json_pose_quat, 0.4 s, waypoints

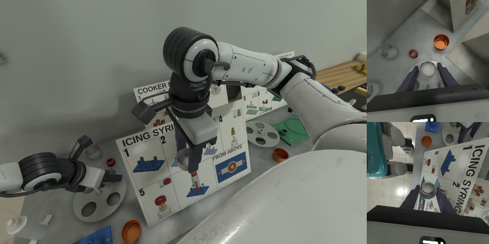R 309 -178 1026, 0 0 -100, 99 -14 0, 54. L 503 27 842, 28 -31 -91, -74 -67 0, 63. Base. Camera 138 -47 1360, 59 -41 -69, -57 -82 0
{"right": {"position": [0.309, -0.178, 1.026], "rotation": [0.000, 0.754, 0.657, 0.000], "gripper": 0.054}, "left": {"position": [0.503, 0.027, 0.842], "rotation": [0.086, 0.893, -0.396, 0.197], "gripper": 0.063}, "base": [0.000, 0.000, 0.000]}

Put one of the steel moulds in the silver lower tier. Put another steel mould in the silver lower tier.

{"right": {"position": [0.314, -0.102, 1.020], "gripper": 0.046}, "left": {"position": [0.522, 0.053, 0.900], "rotation": [0.082, 0.899, -0.385, 0.195]}}
